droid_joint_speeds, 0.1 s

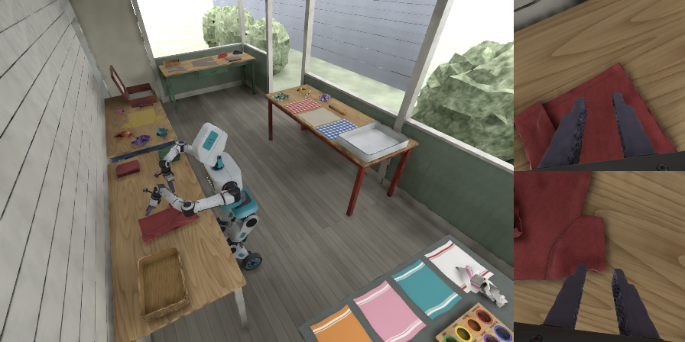R joints 99 58 -88 114 -81 94 -136, 417 -243 122, 3 5 -100, 22 -97 -4, 34. L joints 91 0 -87 68 61 -73 54, 636 -85 124, 56 -15 -81, -30 -95 -3, 34. Torso joints 284. Base. Camera 404 1414 1506, -32 -70 -64, -89 45 -5

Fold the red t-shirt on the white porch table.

[-0.18, 0.04, -0.06, 0.01, -0.07, -0.14, -0.14, 0.73, -0.22, -0.49, -0.10, -0.84, -0.33, 0.60, -0.23, 0.73, 0.000, 0.000, 0.000, 0.00]
